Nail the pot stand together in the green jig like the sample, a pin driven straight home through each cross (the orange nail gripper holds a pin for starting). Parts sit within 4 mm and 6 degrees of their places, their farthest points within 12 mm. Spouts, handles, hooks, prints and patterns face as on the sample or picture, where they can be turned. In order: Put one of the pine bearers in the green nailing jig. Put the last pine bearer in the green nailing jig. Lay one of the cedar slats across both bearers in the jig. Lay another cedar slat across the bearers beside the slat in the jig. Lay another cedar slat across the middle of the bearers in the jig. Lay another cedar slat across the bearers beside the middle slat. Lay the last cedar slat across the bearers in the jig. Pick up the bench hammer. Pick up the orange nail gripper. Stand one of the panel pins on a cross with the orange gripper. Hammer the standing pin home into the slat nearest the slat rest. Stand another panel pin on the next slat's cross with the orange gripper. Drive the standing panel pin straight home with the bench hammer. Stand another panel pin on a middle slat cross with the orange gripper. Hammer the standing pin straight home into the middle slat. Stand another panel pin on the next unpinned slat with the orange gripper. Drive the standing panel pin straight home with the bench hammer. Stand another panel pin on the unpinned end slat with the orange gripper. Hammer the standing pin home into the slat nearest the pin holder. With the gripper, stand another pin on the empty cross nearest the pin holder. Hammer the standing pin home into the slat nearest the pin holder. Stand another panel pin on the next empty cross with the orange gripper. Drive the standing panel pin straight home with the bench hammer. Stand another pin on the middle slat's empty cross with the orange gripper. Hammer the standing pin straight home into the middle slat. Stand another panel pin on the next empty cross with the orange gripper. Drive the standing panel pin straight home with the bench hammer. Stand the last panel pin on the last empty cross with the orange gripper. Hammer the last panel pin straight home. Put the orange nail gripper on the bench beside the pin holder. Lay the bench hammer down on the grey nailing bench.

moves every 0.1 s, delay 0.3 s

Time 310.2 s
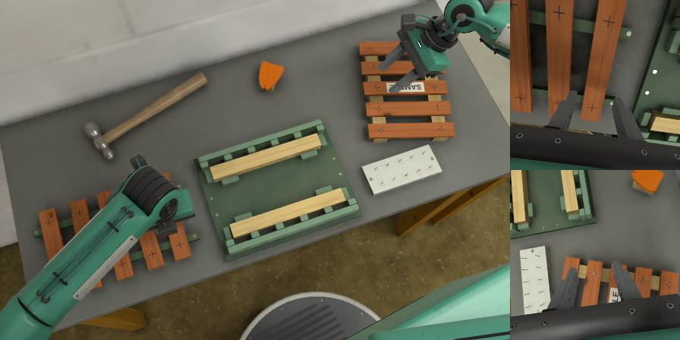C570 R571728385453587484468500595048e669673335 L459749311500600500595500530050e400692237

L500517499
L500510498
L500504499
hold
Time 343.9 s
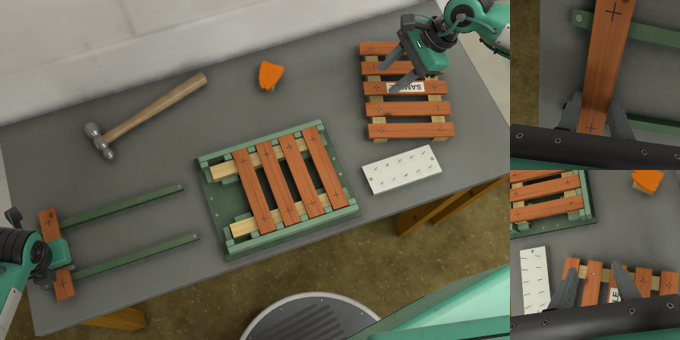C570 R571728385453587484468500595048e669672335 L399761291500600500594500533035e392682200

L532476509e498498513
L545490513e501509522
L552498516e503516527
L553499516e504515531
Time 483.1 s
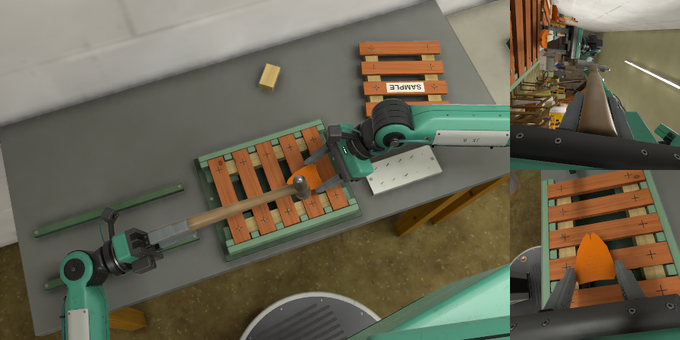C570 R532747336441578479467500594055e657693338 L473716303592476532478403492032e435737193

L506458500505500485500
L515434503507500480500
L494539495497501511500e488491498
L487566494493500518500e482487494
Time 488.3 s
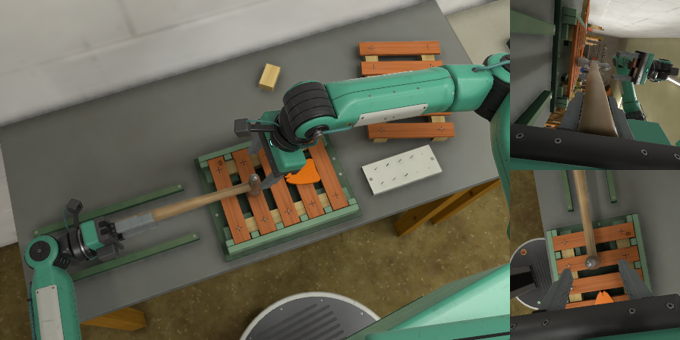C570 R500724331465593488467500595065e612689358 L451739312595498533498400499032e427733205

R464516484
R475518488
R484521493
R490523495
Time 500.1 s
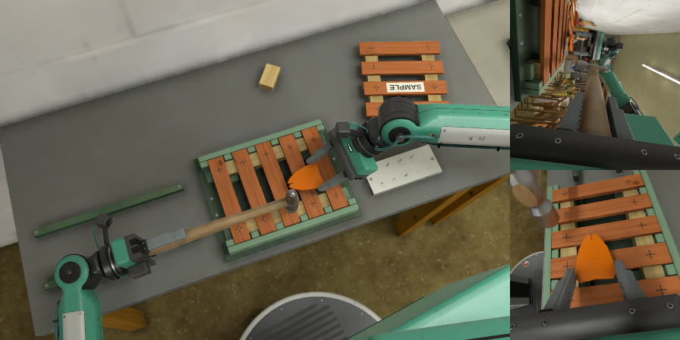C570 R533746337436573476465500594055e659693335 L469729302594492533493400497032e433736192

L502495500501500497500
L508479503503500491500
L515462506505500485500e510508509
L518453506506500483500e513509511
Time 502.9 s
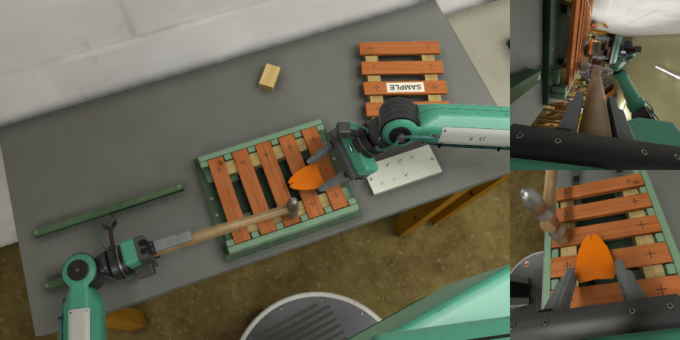C570 R533746337436573476465500594055e659694335 L470738303595497532497400498032e433736193

L495507498e501501501
Le505504502
Le505504502
Le504503502
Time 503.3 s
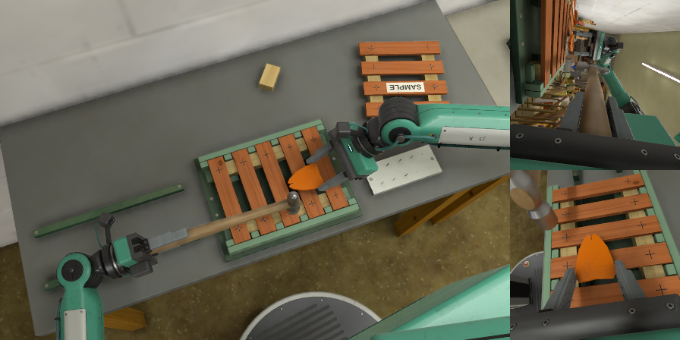C570 R533746337436573476465500594055e659693335 L470731302594493532493400497032e432735192

Le504503502
hold
hold
L508480503503500491500
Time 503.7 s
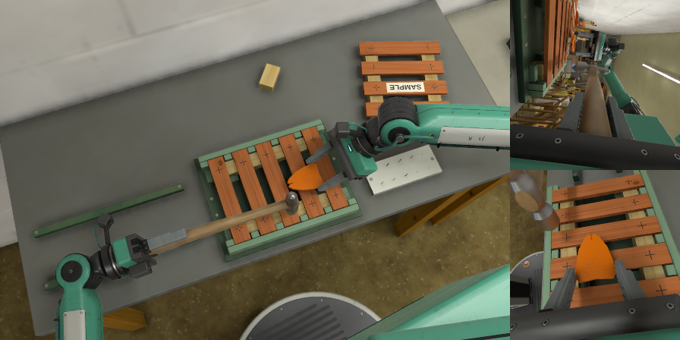C570 R533746337436573476465500594055e659694335 L469731302594492532493400497032e433735192

L516463506505500484500
L519452506507500481500
L513467504505500487500
L495545498496500513500
L479608492489501532500
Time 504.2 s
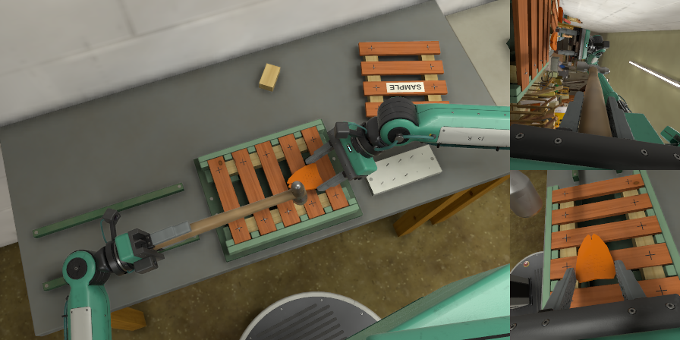C570 R533746337437574476465500594055e659694335 L474721304592479532480402493032e436738194

L492529495497500507500
L513418503509500473500
L508474500502500494500e499499501
L487575492493501521500e481487495
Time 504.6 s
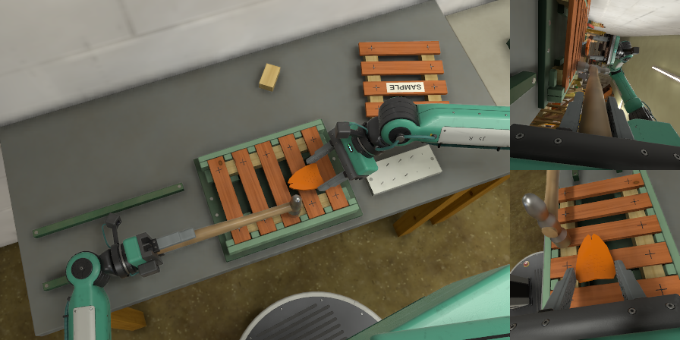C570 R533746337436573476465500594055e659694335 L470740304595498532498400498032e434737194

L493522497497500506500e492495498
L512416504510500473500e519514509
L506475500503500494500e504503502
L487576492493501521500e488491496
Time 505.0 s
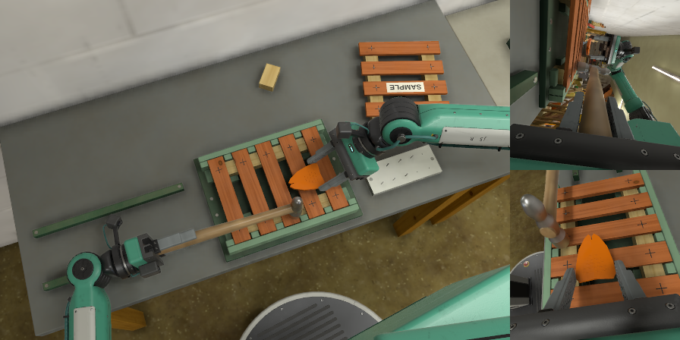C570 R533746337436573476465500594055e659693335 L471741303595498532498400499032e434736193

L494524497497500507500e495497498
L513415504509500473500e520514509
L506471500503500492500e505504502
L485575492493500520500e488491495
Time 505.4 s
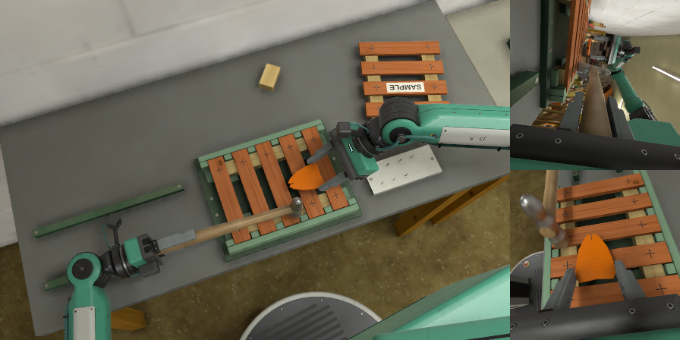C570 R533746337436573476465500594055e659694335 L471741303595498532499400498032e434736193

L488543494495500512500e491493496
L503448500506500483500e511507504
L504453499505500487500e506505502
L493502495501501499500e499500500
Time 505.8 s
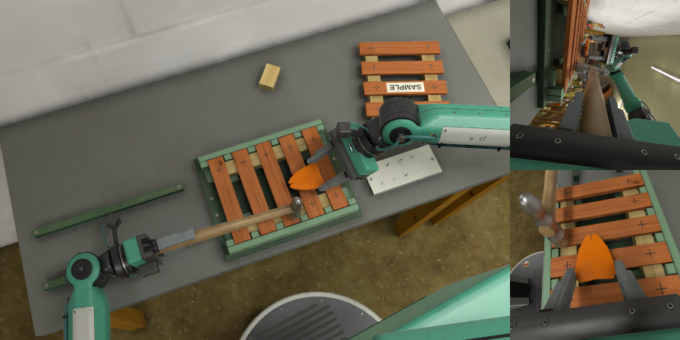C570 R533746337436573476465500594055e659694335 L471741303595500533500400499033e434736193

L490520495498500504500e496497499
L495507498e501501501
Le505504502
Le505503503
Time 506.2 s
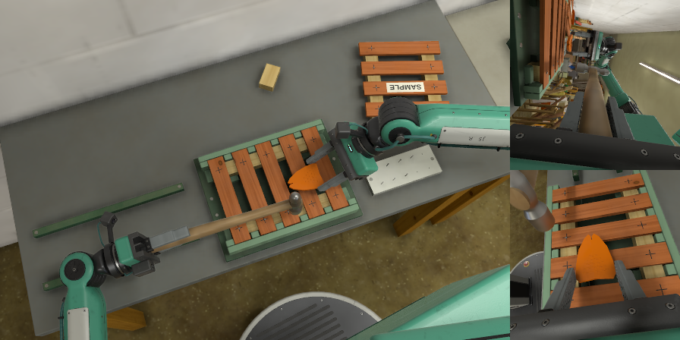C570 R533746337436573476465500594055e659694335 L470732303594492532493400497032e434737193

Le504502502
Le504503502
L502495499501500496500e504504503
L508478504503500491500e509507507
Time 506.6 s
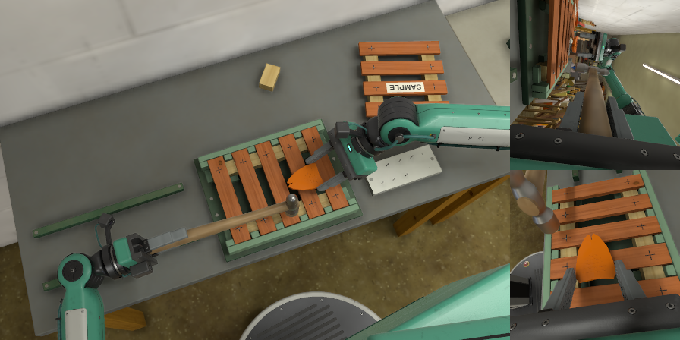C570 R533746337436573476465500594055e659693335 L469733303594492532492400497032e433736193

L514459508505500485500e515512512
L517449508506500482500e519514514
L512466504504500487500e514510510
L495545497496501512500e492495499
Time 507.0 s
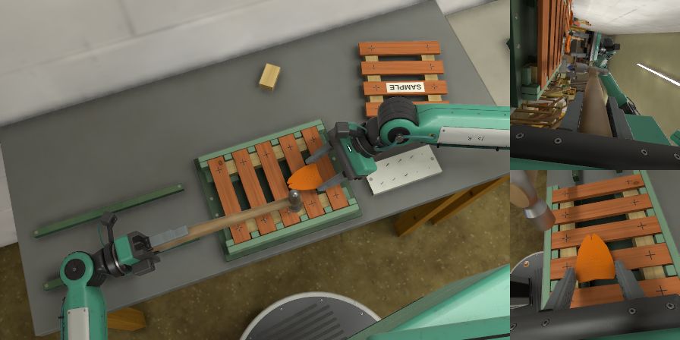C570 R533746336437574476465500594055e659694335 L471727304593485533486401495032e434737193

L479608491489501531500e478485493
L492528496497500507500e494496498
L514417504510500474500e520514509
L508470501503500494500e504503503
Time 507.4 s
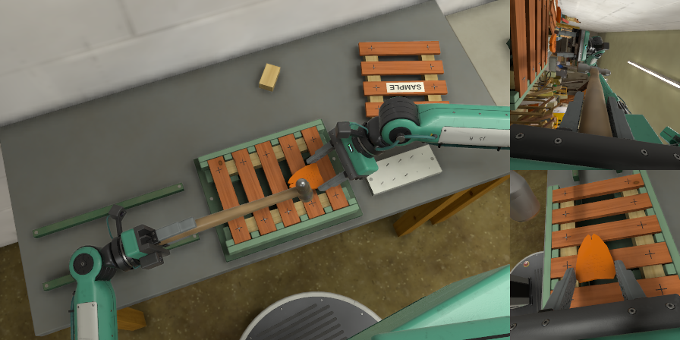C570 R533746337436573476465500594055e659694335 L473732305594489532489401496032e437739196

L486574492492501521500e487491496
L486543494495500512500e490493496
L501448500506500483500e510507504
L505453500505500487500e507505502
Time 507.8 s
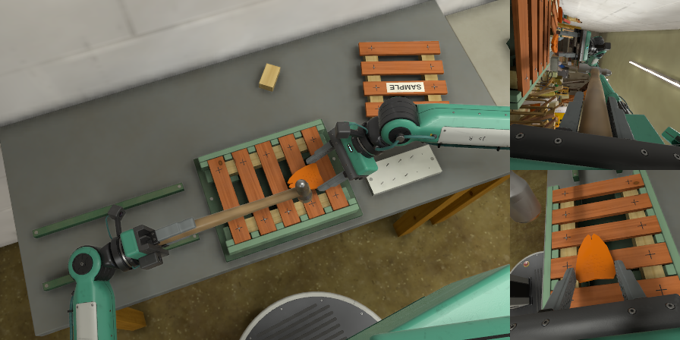C570 R533746337436573476465500594055e659694335 L472739305595498532498400500032e434737194

L494502495501501498500e500499499
L491521495498500504500e496497498
L495507497e501501500
Le505504502
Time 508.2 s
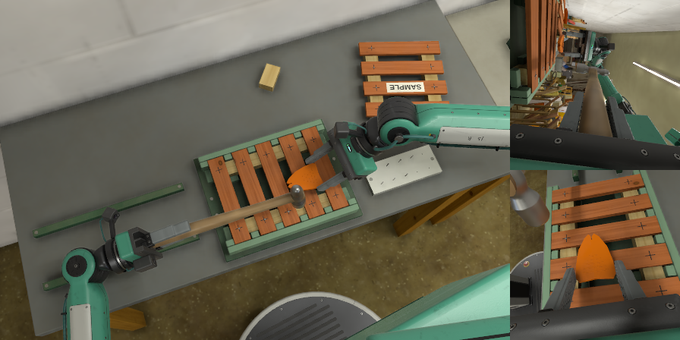C570 R533746337436573476465500594055e659694335 L471728305594486532487401496032e435738195

Le504503502
Le503502502
Le503503502
R502499499 L501497500e504503503
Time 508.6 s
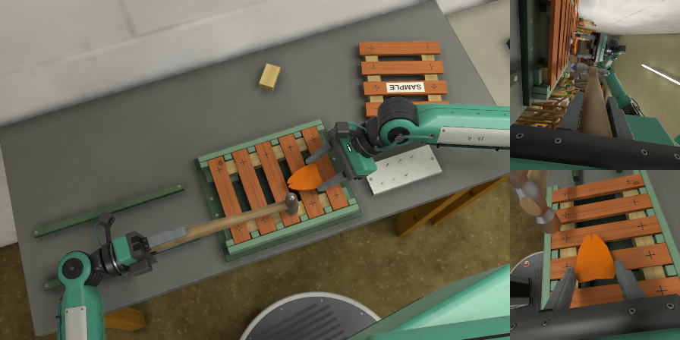C570 R533746336437574476465500594055e659694335 L469733304594491532492400498032e433736194

R511499501500502500500 L507494502e506504504
R523499503500504500500 L515489504e507505506
R537499506500505501500 L523485506e509507508
R545499508500506501500 L527482508502500496500e510508510
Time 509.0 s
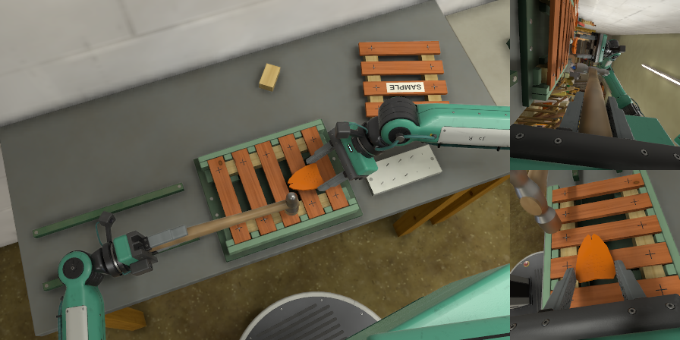C570 R533746337436573476465500594055e659693335 L469733304594491532492400498032e433736194

R550499508500507501500 L523484507e509507510
R550499509500507501500 L516489505501501496500e508506509
R550498509500507500500 L508493502e506504507
R550498509500507500500 Le504503503
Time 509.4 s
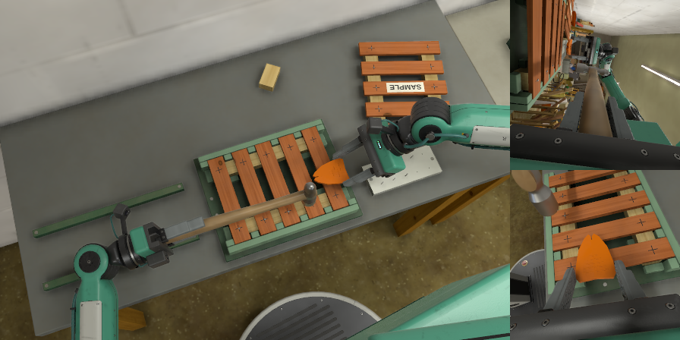C570 R550746340434573482474500596055e671684329 L479727307594491533491400497032e436738196

R551499509500507501500 Le504503501
R550499508500507501500 Le504503501
R551499509500507500500 Le504502501
R551499509500507500500 Le504502501
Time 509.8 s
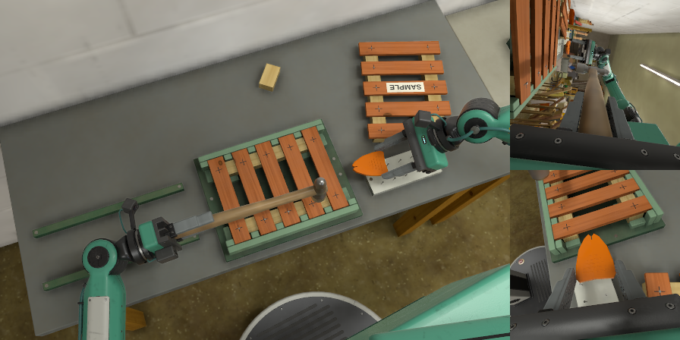C570 R571746344432572489484500599055e684666318 L482726309594490532491400497032e437739198

R551499509500507500500 Le504503501
R547501508501507501500 Le504503501
R538510507501505501500 Le504503501
R526521504500503500500 Le504502501
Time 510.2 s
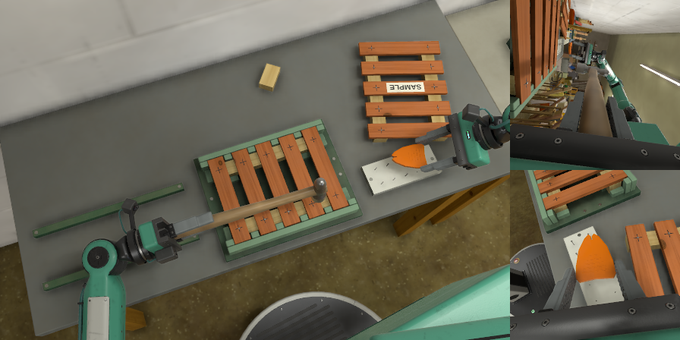C570 R593746349430572497495500600055e690648309 L482726309594490532491400497032e437739198

R514525502 Le504502501
R507521501 Le504502501
R502511499 Le504503501
R500503498 Le504503501
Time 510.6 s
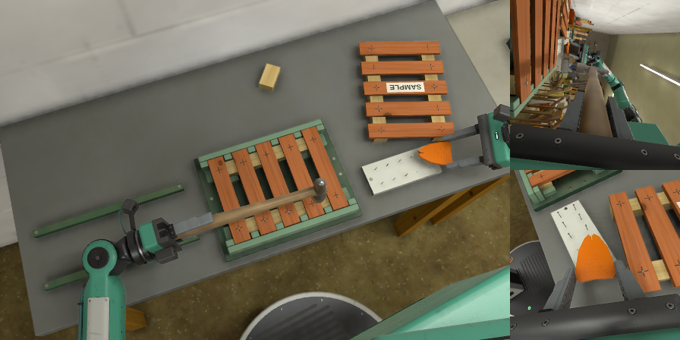C570 R608752352430571501502500600055e691643305 L482726308594490532491400497032e437739198

R499499498 Le504503501
Le504502501
Le504502501
Le504503501
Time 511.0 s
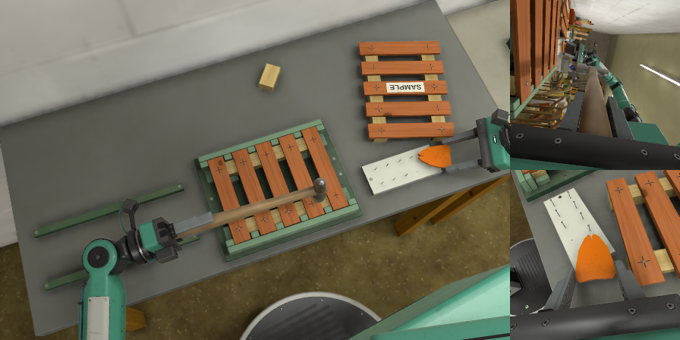C570 R609757352430572502502500600055e691647307 L482726309594490532491400497032e437739198

Le503503501
R499498498 L499497498e503502501
Le504502501
L499498499e504503501
Le504503501
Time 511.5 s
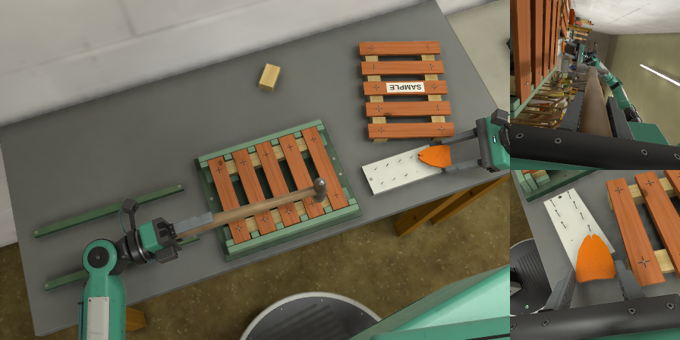C570 R609757352430572501502500600055e691647307 L482726309594490532491400497032e436739198

Le504502501
Le504502501
Le504503501
R496499499500500498500 Le504503501
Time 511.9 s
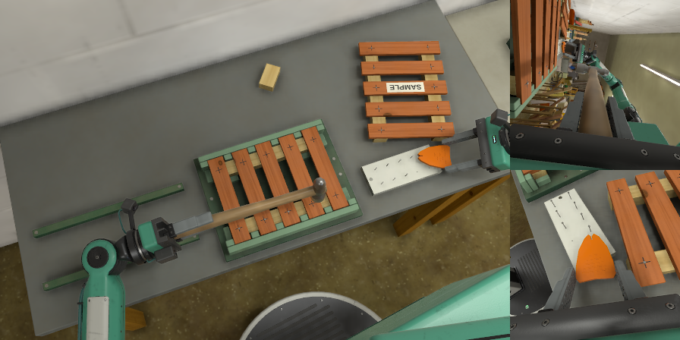C570 R609756352430572501502500600055e691647307 L482726309594490532491400497032e436739198

R488499499500500495500 Le504503501
R484500499500500494500 Le504502501
R485500499 Le504502501
R490499499 Le504502501
